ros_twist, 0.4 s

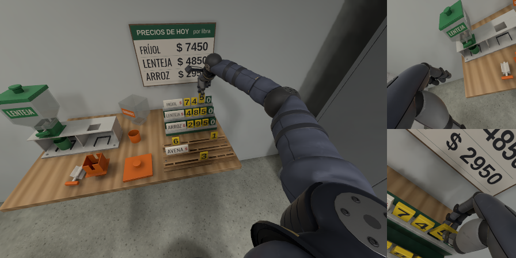R 722 -453 976, 3 -1 -100, 94 -33 3, 3, tips 15 37 124, 23 55 126, 6 55 125, -10 43 56, -22 42 51. L 498 354 1146, 0 0 -100, -100 0 0, 96, tips 15 12 123, 21 -106 124, 4 -106 125, -13 -107 122, -28 -104 102. Base. Head -31 41. Camera 123 -43 1346, 65 -39 -65, -51 -86 0

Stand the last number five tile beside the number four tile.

right_twist: {linear: {x: 0.001, y: 0.000, z: -0.021}, angular: {x: -0.02, y: 0.01, z: 0.02}}
right_gripper: {position: 0.000}
right_thumb: {thumb_x: 0.000, thumb_y: 0.000, thumb_z: 0.000}
right_index: {index_x: 0.000, index_y: 0.000, index_z: 0.000}
right_middle: {middle_x: 0.000, middle_y: 0.000, middle_z: 0.000}
right_ring: {ring_x: 0.000, ring_y: 0.000, ring_z: 0.000}
right_little: {little_x: 0.000, little_y: 0.000, little_z: 0.000}
left_twist: {linear: {x: 0.000, y: 0.000, z: 0.000}, angular: {x: 0.00, y: 0.00, z: 0.00}}
left_gripper: {position: 0.096}
left_thumb: {thumb_x: 0.000, thumb_y: 0.000, thumb_z: 0.000}
left_index: {index_x: 0.000, index_y: 0.000, index_z: 0.000}
left_middle: {middle_x: 0.000, middle_y: 0.000, middle_z: 0.000}
left_ring: {ring_x: 0.000, ring_y: 0.000, ring_z: 0.000}
left_little: {little_x: 0.000, little_y: 0.000, little_z: 0.000}
cmd_vel: {linear: {x: 0.000, y: 0.000}, angular: {z: 0.000}}
head: {pan: 0.00, tilt: 0.00}
